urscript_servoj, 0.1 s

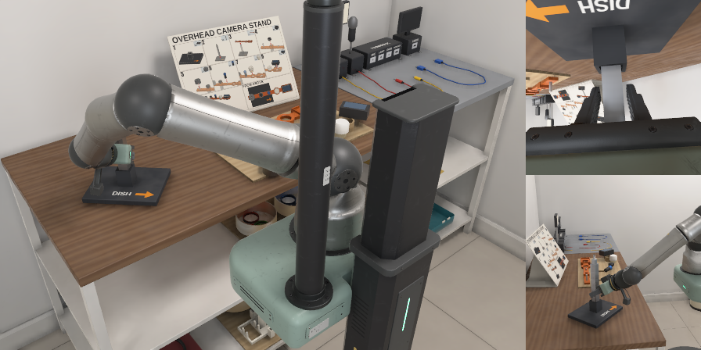R joints -73 58 -48 99 -31 34 112, 591 218 106, 61 -56 -56, 67 74 0, 36. Torso joints 492. Base. Camera -552 616 809, 66 -50 -56, -61 -79 -1
servoj([-1.2805, 1.0071, -0.8454, 1.7290, -0.5400, 0.5889, 1.9581])
rq_move(172)
set_torso([0.492])
set_base([0.000, 0.000, 0.0000])

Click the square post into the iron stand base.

servoj([-1.2767, 0.9971, -0.8390, 1.7312, -0.5375, 0.5880, 1.9503])
rq_move(165)
set_base([0.000, 0.000, 0.0002])
